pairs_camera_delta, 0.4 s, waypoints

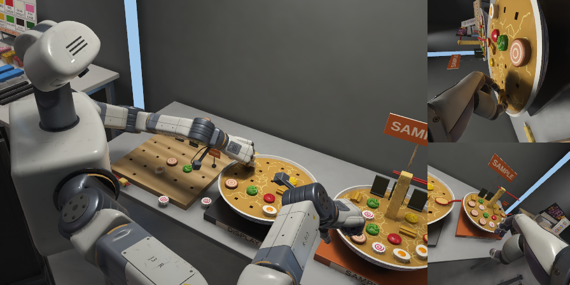R 285 210 884, 15 75 64, 85 -43 30, 35, tips 15 22 125, 24 71 125, 7 71 125, -10 40 66, -22 39 60. L 117 61 1300, 39 23 89, -83 -34 45, 11, tips 19 -29 124, 19 -65 125, 6 -45 62, -10 -43 56, -22 -42 51. Base. Camera 888, 3 -83 -56

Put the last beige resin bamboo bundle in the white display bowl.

R: position x=+0 y=+0 z=+0 grip=+1 thumb thumb_x=+0 thumb_y=+0 thumb_z=+0 index index_x=+0 index_y=-1 index_z=+0 middle middle_x=+0 middle_y=+0 middle_z=+0 ring ring_x=+0 ring_y=+0 ring_z=+0 little little_x=+0 little_y=+0 little_z=+0 | L: position x=+0 y=+3 z=+2 grip=-11 thumb thumb_x=+3 thumb_y=-29 thumb_z=-12 index index_x=+1 index_y=+28 index_z=-12 middle middle_x=+0 middle_y=+1 middle_z=+1 ring ring_x=+0 ring_y=+0 ring_z=+0 little little_x=+0 little_y=+0 little_z=+0 | base forward=+0 left=+0 turn_left=+0.0
